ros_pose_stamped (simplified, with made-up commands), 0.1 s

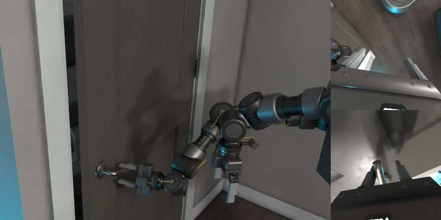R 804 -351 862, 85 -52 -7, 8 26 -96, 52. L 524 -52 1002, 0 0 -100, 0 100 0, 110. Camera 909 836 1685, -19 -89 -42, -98 18 5
right_pose: {position: {x: 0.8037, y: -0.3511, z: 0.8621}, orientation: {x: -0.267, y: 0.682, z: -0.545, w: 0.409}}
right_gripper: {position: 0.0520}
left_pose: {position: {x: 0.5239, y: -0.0518, z: 1.0018}, orientation: {x: 0.000, y: 1.000, z: 0.000, w: 0.001}}
left_gripper: {position: 0.1100}

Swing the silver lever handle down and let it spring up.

right_pose: {position: {x: 0.8100, y: -0.3410, z: 0.8402}, orientation: {x: -0.212, y: 0.695, z: -0.509, w: 0.461}}
right_gripper: {position: 0.0500}
left_pose: {position: {x: 0.5252, y: -0.0518, z: 1.0010}, orientation: {x: 0.000, y: 1.000, z: 0.000, w: 0.000}}
